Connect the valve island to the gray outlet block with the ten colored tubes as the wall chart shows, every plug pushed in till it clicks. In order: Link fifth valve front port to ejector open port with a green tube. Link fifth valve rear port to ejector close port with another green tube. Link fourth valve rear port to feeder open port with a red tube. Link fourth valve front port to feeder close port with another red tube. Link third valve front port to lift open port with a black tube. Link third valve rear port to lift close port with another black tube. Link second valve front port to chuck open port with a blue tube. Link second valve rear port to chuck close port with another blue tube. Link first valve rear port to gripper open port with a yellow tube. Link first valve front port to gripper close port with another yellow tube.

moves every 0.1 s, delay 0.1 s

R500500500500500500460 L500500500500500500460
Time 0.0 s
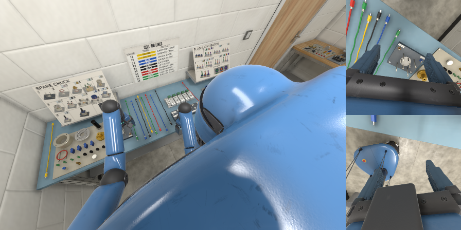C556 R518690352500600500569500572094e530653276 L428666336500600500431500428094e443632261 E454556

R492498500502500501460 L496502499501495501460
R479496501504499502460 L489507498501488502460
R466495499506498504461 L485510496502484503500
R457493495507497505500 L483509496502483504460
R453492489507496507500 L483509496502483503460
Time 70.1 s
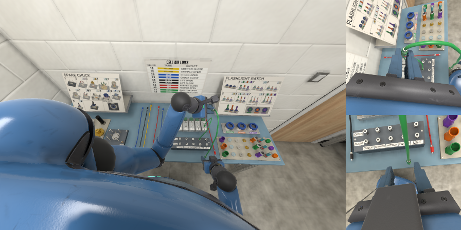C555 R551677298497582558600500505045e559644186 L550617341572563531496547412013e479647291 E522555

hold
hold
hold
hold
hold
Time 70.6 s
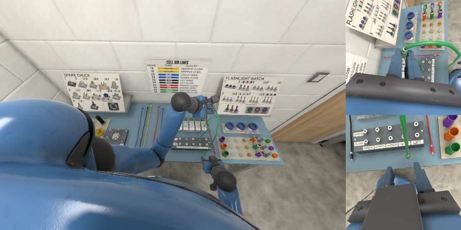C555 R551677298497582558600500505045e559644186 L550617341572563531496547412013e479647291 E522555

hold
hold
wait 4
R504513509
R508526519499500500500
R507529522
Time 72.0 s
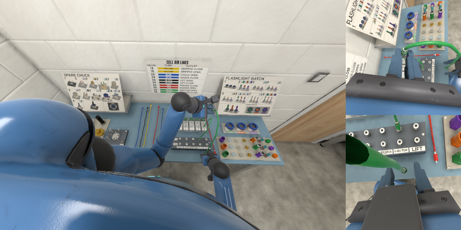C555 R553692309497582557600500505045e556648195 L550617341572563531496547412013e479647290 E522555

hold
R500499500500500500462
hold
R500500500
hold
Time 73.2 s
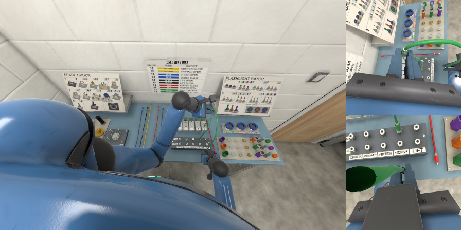C555 R553693311497582557600500505011e556649198 L551623345571565527496542409013e477647291 E522555

R498500509 L499542525491500501500
R498500510 L498543526491500501500
R498500511 L498543526492500500500
R498501511 L499543525492499500500
R498500512501500500500 L499544525491499500500
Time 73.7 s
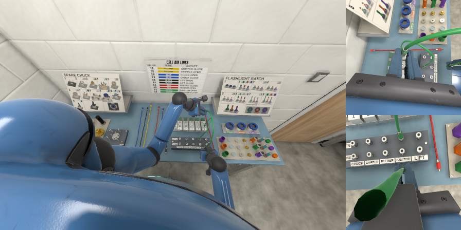C555 R552693317497582558600500505011e556650203 L550647359570569515495526404013e473648292 E522555

R498500512 L500544524491500500500
R499501512 L500544523492500500500
R499503511 L498544523492499501500
R499503511 L497545521491498501500
R500503510 L498546519491498501500
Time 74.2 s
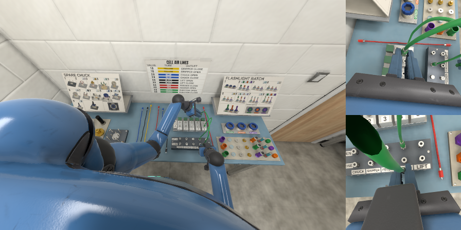C555 R551694323497581558600500505011e556652209 L550672372570571503496509400013e473645299 E522555

R500504508 L505544515494499500500
R499504507 L512540510496500500500
R499503506 L514535505498500500500
R500502506 L513527502
L508514501
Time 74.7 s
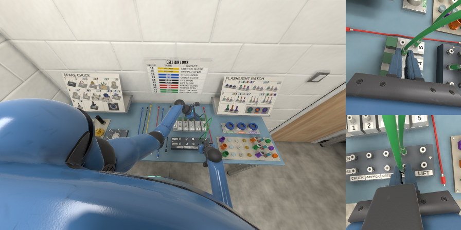C555 R551696328497581558600500505011e556653213 L554695378570571497497499400013e477639309 E522555

L503503500
hold
L500499499
R500500500 L501500499
R500502502 L505501500
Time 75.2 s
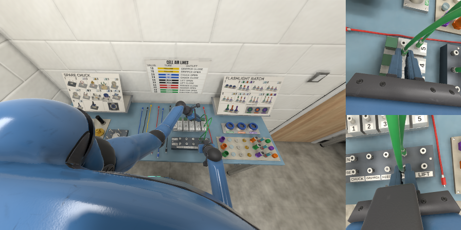C555 R551696328497581558600500505011e556653214 L556697379570571497497499400013e479638311 E522555

R501503504500499500500 L510501500
R501505504 L516503499
R501507503 L519505499500500499500
R500505502501500499500 L515504499
R500503501 L508504499
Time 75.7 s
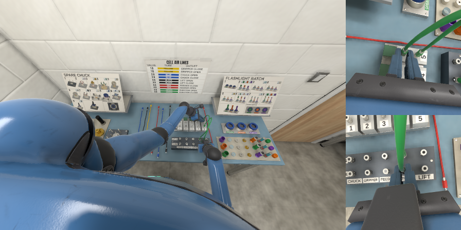C555 R552699330497581558600500506011e556653216 L563699378571571497497499400013e483635313 E522555

L504504500
L501504500
R500503499 L500504500
R500506499 L500505500
R500507500 L500507499
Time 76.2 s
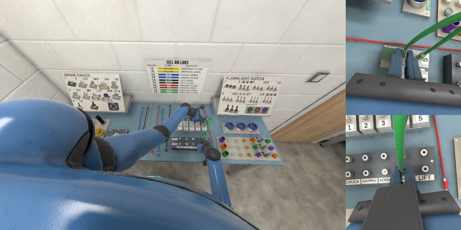C555 R552701330497580559600499506011e556653216 L565702379571570497497499400013e485633315 E522555

R500509500 L500509499
R500511501 L500511499
R500513501 L501513499
L501513499
R500509501 L501511499499500502500
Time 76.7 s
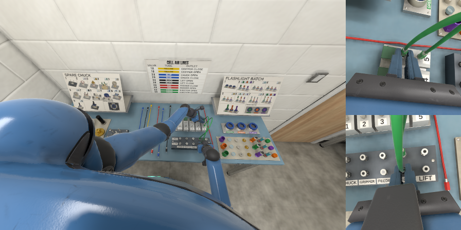C555 R552703332498580561600498506011e557653217 L565704380572570498497500400013e486631319 E522555

hold
hold
R500504500499500500500 L500503499500500501500
R500499500500500500500 L500499499500500500500
R500498499 L500498499
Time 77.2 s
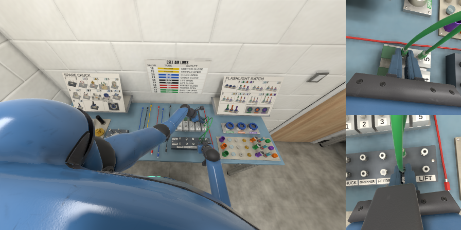C555 R552703331498580561600498506011e556653216 L565704379572570499498500400013e486632317 E522555

hold
hold
hold
hold
R500499500
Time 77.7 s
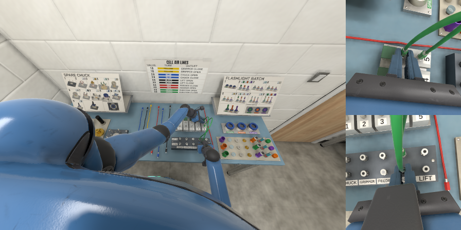C555 R551703330498580560600499506011e556653215 L564704378572570498497500400013e485633315 E522555

R500500500500500500515 L500499499500500500514
hold
L500500499
hold
hold
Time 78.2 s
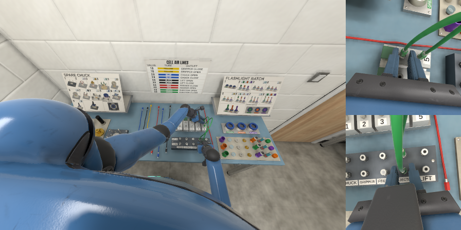C555 R552703330498580560600499506026e556653215 L565704378571570498497500400027e485632316 E522555

hold
R500499498 L499499500
R500493494 L493494500
R500486489 L487487500
R500479484 L481482500
R501475481500499500519 L477478500501501500500
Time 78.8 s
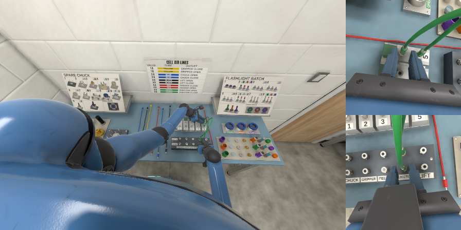C555 R552700328498580560600499506026e556652212 L562701378571570498497500400027e482635313 E522555

R505473481499495500500 L474479499504504504500
R510472484499491500500 L472482500507508508500
R514474488498487500500 L474486500509510510500
R517477490497484500500 L476490501510510511500
R518478491498483500500 L477493501510510512500
